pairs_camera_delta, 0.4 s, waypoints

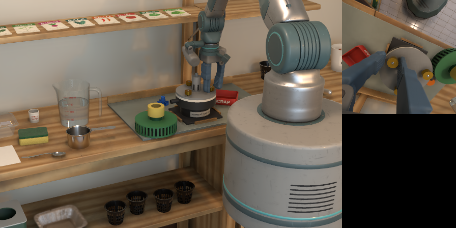R 133 -93 2060, -2 91 41, -85 20 -49, 33. Base. Camera 867, 2 -91 -41

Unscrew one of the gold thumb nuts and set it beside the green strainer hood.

position x=-1 y=-6 z=+13 rotation rx=-1.1 ry=+50.6 rz=+23.0 | base forward=+0 left=+0 turn_left=+0.0
